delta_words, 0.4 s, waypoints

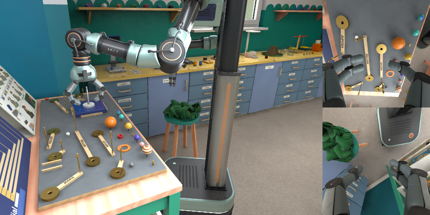R 85 431 1451, 0 100 3, -22 3 -97, 59, tips 0 -39 146, 12 38 146, -12 38 146. L -280 321 798, 0 100 0, 89 0 45, 50, tips 0 34 131, 12 -33 132, -12 -33 132. Base. Camera 477, 0 39 92, 100 -1 0

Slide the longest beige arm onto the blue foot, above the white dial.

R right 0 open 1t500500500i500501500m500501500 L right 51 down 13 near 159 cw 8t500500500i500500500m500500500 B500500500
